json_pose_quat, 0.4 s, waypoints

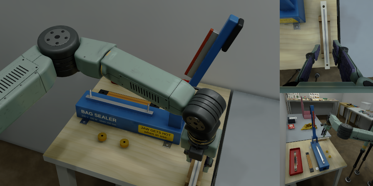R 432 -535 73, 27 -12 -95, -36 -93 2, 35. Base. Camera -114 -377 736, 77 0 -63, 3 -100 3
{"arm": {"position": [0.432, -0.535, 0.073], "rotation": [0.036, 0.972, -0.181, 0.148], "gripper": 0.035}, "base": [0.000, 0.000, 0.000]}

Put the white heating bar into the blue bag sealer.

{"arm": {"position": [0.432, -0.535, 0.057], "rotation": [0.025, 0.976, -0.152, 0.155]}}
